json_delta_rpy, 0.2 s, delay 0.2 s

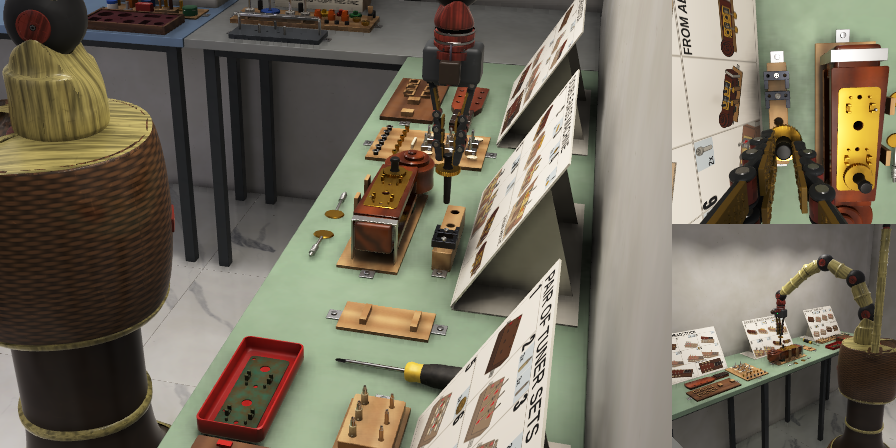R 668 -144 179, 1 0 -100, -91 41 -1, 16. Camera 243 -1487 779, 15 87 -47, 98 -17 0

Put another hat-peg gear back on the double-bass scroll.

{"arm": {"position": {"x": -39.0, "y": 16.1, "z": 8.6}, "grip": 0.00}}
